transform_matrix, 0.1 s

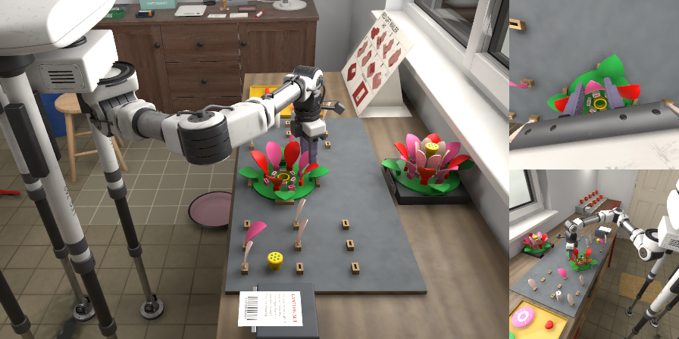R 729 51 84, 6 0 -100, 39 -92 2, 36. Base. Camera 628 -945 733, -4 82 -57, 100 3 -3
matrix: 0.920 0.388 0.061 0.729 0.388 -0.922 0.003 0.051 0.057 0.020 -0.998 0.084; gripper: 0.036
base: 0.000 0.000 0.000

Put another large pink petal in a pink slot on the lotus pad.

matrix: 0.920 0.388 0.055 0.729 0.388 -0.922 0.004 0.051 0.052 0.017 -0.998 0.084; gripper: 0.048
